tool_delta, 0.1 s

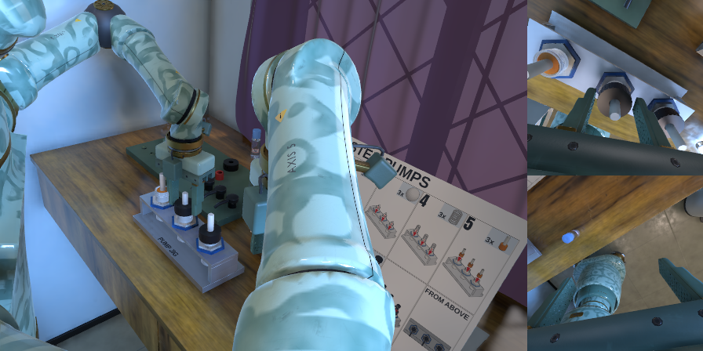R 46 331 359, 0 100 0, 39 0 -92, 110. L -117 504 744, 0 100 0, 84 0 -54, 50. Base. Camera 614, 4 50 87, 100 -8 0

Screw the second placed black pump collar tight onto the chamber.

R500500500 L500499500500500463485 B500500500
